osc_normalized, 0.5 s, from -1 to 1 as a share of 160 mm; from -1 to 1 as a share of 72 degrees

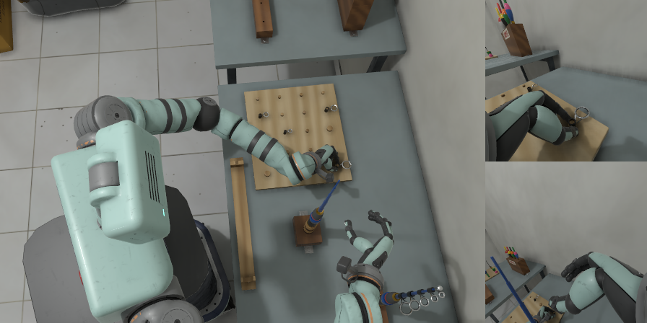R 516 -174 410, 4 86 -50, 100 -5 -1, 38, tips 13 14 104, 18 64 105, 4 65 105. L 648 48 26, 44 -37 -82, -64 -77 0, 2, tips 13 -28 104, 13 -50 106, 6 -37 57. Base. Camera 225 -274 1305, 12 32 -94, 93 -37 0

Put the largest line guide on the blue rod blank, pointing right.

[0.000, 0.000, 0.000, 0.000, 0.000, 0.000, 0.05, 0.000, 0.000, 0.000, 0.000, 0.000, 0.000, 0.000, 0.000, 0.000, -0.004, 0.002, 0.189, 0.000, 0.000, 0.000, 1.00, 0.000, 0.000, 0.000, 0.000, 0.000, 0.000, 0.000, -0.001, -0.009, 0.000, 0.000, 0.000]
